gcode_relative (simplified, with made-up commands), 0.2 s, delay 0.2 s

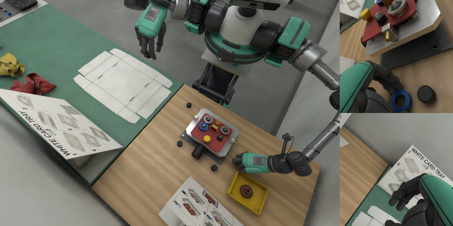R 468 -179 359, 0 0 -100, 100 -1 0, 23, tips 15 28 124, 24 66 126, 6 66 125, -10 40 66, -21 39 60. L 517 296 15, 0 1 -100, -27 96 1, 33, tips 15 -22 124, 24 -70 126, 6 -70 125, -10 -40 62, -21 -39 56. Base. Camera 842 97 766, -43 -24 -87, -53 85 3

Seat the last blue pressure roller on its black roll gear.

T2 G91 G1 X0.0 Y-0.6 Z24.9 A0.0 B0.0 C0.0 S18.4
T2 M100 (ring) 0.0 0.1 -1.5
T2 M100 (little) 0.0 -1.0 -1.0
